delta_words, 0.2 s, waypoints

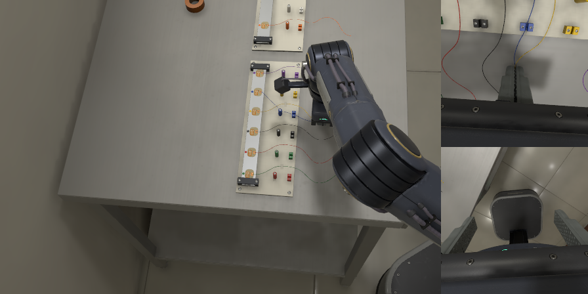R 375 833 604, 0 100 0, 88 0 48, 110. L 102 1035 531, 0 100 0, 14 0 99, 1. Camera 1898, -11 90 41, 99 12 0

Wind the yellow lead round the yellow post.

R right 0 tipaway 0 L right 2 up 8 away 3 ccw 7 tipright 1 open 4
